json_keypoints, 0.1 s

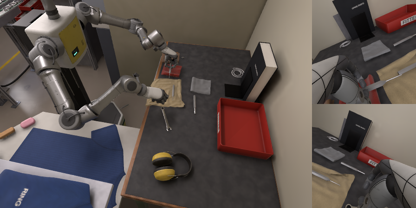R 723 -253 1019, 20 22 -96, 98 3 21, 8, tips 17 33 122, 18 68 124, 7 47 79, -11 43 71. L 737 81 987, 2 -20 -98, -100 -10 0, 0, tips 18 -39 122, 19 -61 124, 7 -48 69, -11 -47 60. Base. Camera 826 -907 1820, -12 61 -78, 98 18 -1
{"right": {"points": [698.5, -279.3, 1134.1, 709.1, -253.5, 1016.5, 736.0, -252.8, 1022.4], "thumb": [16.8, 33.3, 122.2], "index": [18.4, 67.7, 123.6], "middle": [7.1, 46.5, 79.5], "ring": [-10.7, 43.2, 71.2]}, "left": {"points": [735.2, 105.8, 1104.2, 727.4, 80.2, 986.8, 747.3, 82.2, 986.7], "thumb": [17.8, -39.4, 122.3], "index": [19.1, -61.2, 123.8], "middle": [7.2, -48.5, 68.7], "ring": [-11.1, -46.6, 60.4]}, "base": [0.0, 0.0, 0.000]}

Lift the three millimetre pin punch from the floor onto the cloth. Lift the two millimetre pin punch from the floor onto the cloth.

{"right": {"points": [685.2, -307.6, 1135.1, 698.7, -281.3, 1018.0, 725.3, -280.5, 1024.5], "thumb": [16.4, 33.1, 122.2], "index": [18.4, 67.5, 123.5], "middle": [7.1, 46.9, 79.3], "ring": [-10.7, 43.5, 70.7]}, "left": {"points": [740.1, 83.7, 1104.6, 732.7, 58.0, 987.2, 752.6, 60.0, 987.2], "thumb": [15.8, -45.6, 119.7], "index": [20.2, -56.8, 121.8], "middle": [7.2, -48.5, 68.1], "ring": [-11.1, -46.6, 60.7]}, "base": [0.1, -0.1, 0.000]}
